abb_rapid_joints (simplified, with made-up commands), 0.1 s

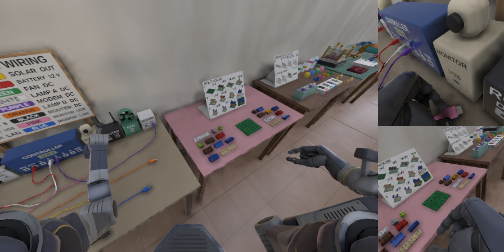R joints 51 20 19 124 52 -113 20, 359 -381 260, 45 56 -69, 78 -63 0, 9, tips 15 30 124, 15 64 126, 6 44 75, -10 40 66, -22 39 59. L joints 36 32 -13 64 -26 -68 85, 535 538 18, 34 4 -94, 13 -99 0, 3, tips 15 -34 124, 17 -60 125, 6 -44 66, -9 -41 58, -21 -39 53. Torso joints 610. Base. Head 0 46. Camera 112 0 672, 70 0 -72, 0 -100 0
T_ROB_R: MoveAbsJ [51.4,20.4,18.8,124.2,52.5,-112.5,19.9], v10, fine, tool0;
T_ROB_R: g_MoveTo 9.2;
T_ROB_R: Set_thumb [15.2,29.8,124.2];
T_ROB_R: Set_index [15.1,64.0,125.5];
T_ROB_R: Set_middle [6.3,43.8,74.5];
T_ROB_R: Set_ring [-9.7,39.9,65.8];
T_ROB_R: Set_little [-21.7,39.1,59.2];
T_ROB_L: MoveAbsJ [35.5,31.7,-12.8,63.7,-25.7,-68.5,85.2], v10, fine, tool0;
T_ROB_L: g_MoveTo 3.5;
T_ROB_L: Set_thumb [15.2,-33.6,124.2];
T_ROB_L: Set_index [16.6,-59.9,124.9];
T_ROB_L: Set_middle [6.0,-44.3,65.8];
T_ROB_L: Set_ring [-9.5,-40.8,58.1];
T_ROB_L: Set_little [-21.0,-39.3,52.9];
Set_torso [609.6];
Set_base [0.0,0.0,0.0];
Set_head [0.0,45.8];

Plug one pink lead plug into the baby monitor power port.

T_ROB_R: g_MoveTo 8.6;
T_ROB_R: Set_thumb [15.7,29.6,124.2];
T_ROB_R: Set_index [14.9,63.7,125.4];
T_ROB_R: Set_middle [6.2,43.9,74.6];
T_ROB_R: Set_ring [-9.7,39.8,65.8];
T_ROB_R: Set_little [-21.3,38.9,58.7];
T_ROB_L: MoveAbsJ [35.0,31.2,-12.6,68.1,-26.2,-72.2,84.9], v200, fine, tool0;
T_ROB_L: g_MoveTo 0.0;
T_ROB_L: Set_thumb [17.2,-43.6,121.2];
T_ROB_L: Set_index [17.6,-50.9,121.9];
T_ROB_L: Set_middle [6.0,-44.3,62.8];
T_ROB_L: Set_ring [-10.5,-41.8,56.2];
T_ROB_L: Set_little [-21.1,-40.6,51.5];
Set_base [0.0,0.2,0.0];
